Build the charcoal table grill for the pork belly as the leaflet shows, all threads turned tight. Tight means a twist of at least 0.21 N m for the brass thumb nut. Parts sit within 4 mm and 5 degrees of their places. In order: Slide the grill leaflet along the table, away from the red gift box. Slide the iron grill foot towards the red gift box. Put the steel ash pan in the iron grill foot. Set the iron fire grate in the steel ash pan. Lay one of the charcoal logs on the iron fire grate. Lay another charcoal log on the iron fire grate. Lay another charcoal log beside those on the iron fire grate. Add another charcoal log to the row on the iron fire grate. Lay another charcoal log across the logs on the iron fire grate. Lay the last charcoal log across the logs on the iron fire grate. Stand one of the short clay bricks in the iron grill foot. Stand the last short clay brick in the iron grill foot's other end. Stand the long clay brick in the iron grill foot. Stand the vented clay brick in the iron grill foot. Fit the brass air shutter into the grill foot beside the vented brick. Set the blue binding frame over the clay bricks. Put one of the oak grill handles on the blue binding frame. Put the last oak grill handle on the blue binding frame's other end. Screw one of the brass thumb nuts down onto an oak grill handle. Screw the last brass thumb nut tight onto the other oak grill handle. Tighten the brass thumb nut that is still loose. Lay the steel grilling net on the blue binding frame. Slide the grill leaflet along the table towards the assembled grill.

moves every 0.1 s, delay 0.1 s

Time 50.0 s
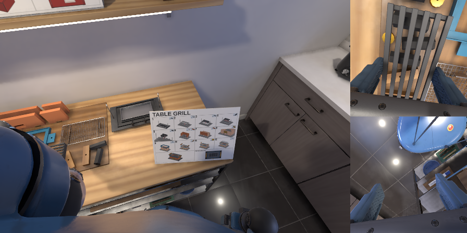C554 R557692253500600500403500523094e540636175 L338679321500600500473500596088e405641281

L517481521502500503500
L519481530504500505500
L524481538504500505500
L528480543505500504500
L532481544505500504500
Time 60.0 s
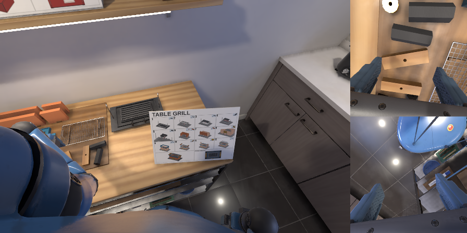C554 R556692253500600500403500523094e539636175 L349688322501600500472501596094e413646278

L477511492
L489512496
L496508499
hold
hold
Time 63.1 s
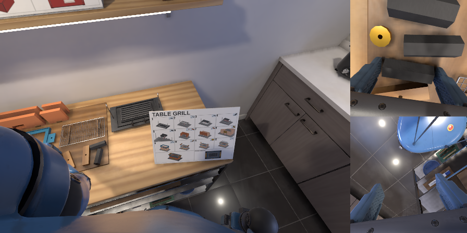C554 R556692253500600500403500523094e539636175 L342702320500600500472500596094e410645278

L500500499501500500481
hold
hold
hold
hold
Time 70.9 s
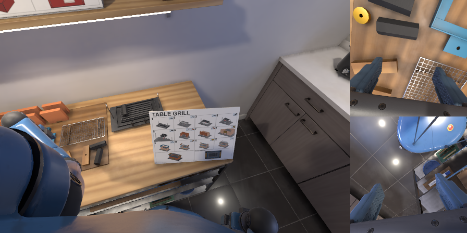C554 R556692253500600500403500523094e539636175 L335688331500600500458500591092e400637287

L480510472500498500500
L488512484
L495512493
L499507498
L500502500
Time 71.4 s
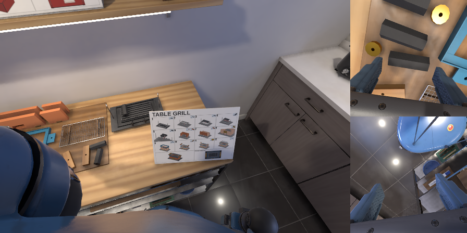C554 R556692253500600500403500523094e539636175 L329693322501600500457500590092e398637283

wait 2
L500500500
L500502500
L500505500500499501500
L500506500
L500505500
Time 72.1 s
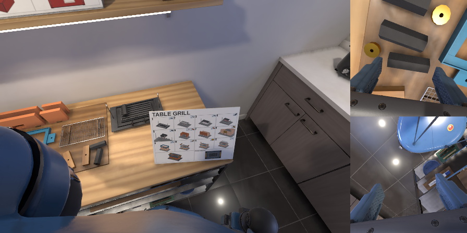C554 R556692253500600500403500523094e539636175 L329695322500600500456500590092e398637283

L500505500
L500505500
L500505500
L500505500
L500505500
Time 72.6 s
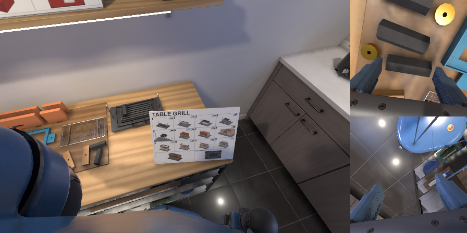C554 R556692253500600500403500523094e539636175 L328698323500600500456500590092e398637283

L500505500
L500505500
L500506500
L500506500
L500505500
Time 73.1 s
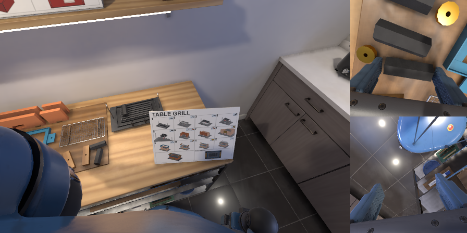C554 R556692253500600500403500523094e539636175 L328701323499600500456500590092e398637283

hold
hold
hold
L500500500500500500483
hold
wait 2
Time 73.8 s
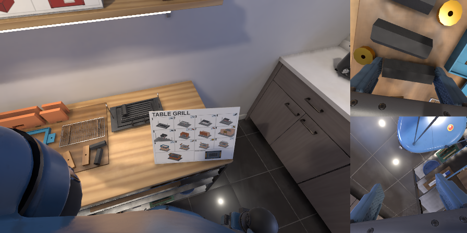C554 R556692253500600500403500523094e539636175 L328702323499600500456500590088e398637283

hold
hold
L500494500500500500494
L500483500
L501476500
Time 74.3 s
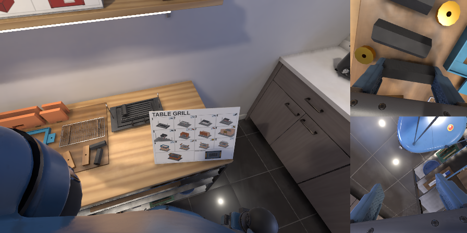C554 R556692253500600500403500523094e539636175 L328699323499600500456500590080e398637283

L502474500
L507477502500501500500
L518482505
L532486510500501500500
L546488515500502499500
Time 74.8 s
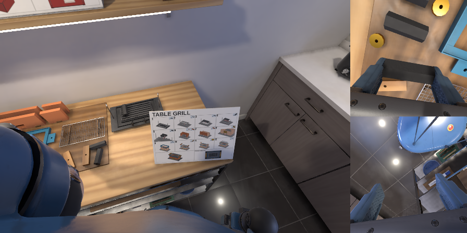C554 R556692253500600500403500523094e539636175 L336688325499600500457499590080e404641283

L556490518500502499500
L560492519
L556493519500502500500
L548495518
L544496521501501500500
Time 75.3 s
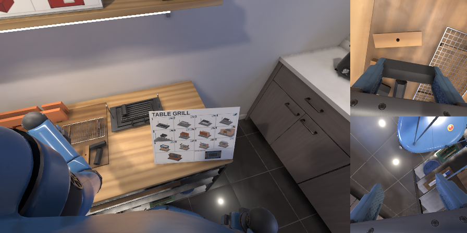C554 R556692253500600500403500523094e539636175 L365683335498600500460499592080e420648281

L546496529502502501500
L549494535503502501500
L551494538503502500500
L551494540
L550494542500502499500
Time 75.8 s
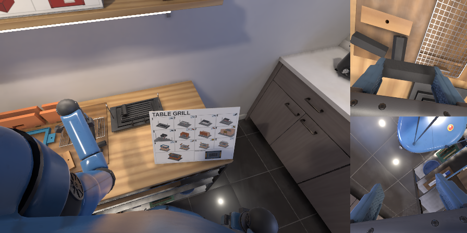C554 R556692253500600500403500523094e539636175 L392680354497600504463495593080e430649286

L548495543499503498500
L547495544498502498500
L544494544498502498500
L540494543498502499500
L537496545499502499500
